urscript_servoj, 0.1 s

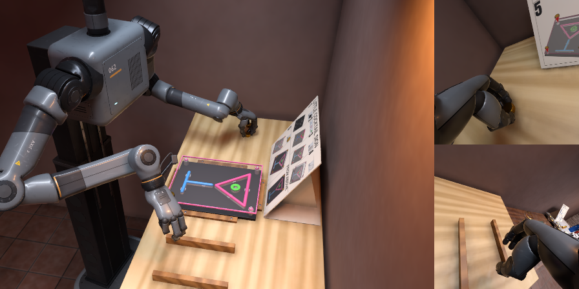R joints -7 61 -38 139 2 -88 93, 401 -260 142, 0 2 -100, 83 -56 -1, 38, tips 17 19 123, 26 74 124, 6 74 125, -13 40 66. L joints -22 23 -2 107 -12 -67 67, 396 455 16, -1 -1 -100, -56 -83 1, 18, tips 17 -30 123, 25 -65 124, 6 -63 125, -13 -40 64. Torso joints 814. Base. Camera 798 -937 1006, -29 75 -59, 93 37 1
servoj([-0.1276, 1.0683, -0.6581, 2.4325, 0.0274, -1.5293, 1.6199]) # right
rq_move(153) # right
set_thumb([0.017, 0.019, 0.123]) # right
set_index([0.026, 0.074, 0.124]) # right
set_middle([0.006, 0.074, 0.125]) # right
set_ring([-0.013, 0.040, 0.066]) # right
servoj([-0.3800, 0.3948, -0.0422, 1.8689, -0.2107, -1.1688, 1.1711]) # left
rq_move(208) # left
set_thumb([0.017, -0.030, 0.123]) # left
set_index([0.025, -0.065, 0.124]) # left
set_middle([0.006, -0.063, 0.125]) # left
set_ring([-0.013, -0.040, 0.064]) # left
set_torso([0.814])
set_base([0.000, 0.000, 0.0000])

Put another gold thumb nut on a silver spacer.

servoj([-0.1308, 1.0697, -0.6575, 2.4327, 0.0257, -1.5263, 1.6211]) # right
rq_move(154) # right
set_middle([0.006, 0.074, 0.124]) # right
set_ring([-0.013, 0.041, 0.066]) # right
servoj([-0.3890, 0.4171, -0.0258, 1.9546, -0.1755, -1.2437, 1.1460]) # left
rq_move(248) # left
set_thumb([0.018, -0.043, 0.120]) # left
set_index([0.024, -0.058, 0.123]) # left
set_middle([0.006, -0.057, 0.123]) # left
set_ring([-0.013, -0.040, 0.061]) # left
set_base([0.000, 0.000, 0.0002])
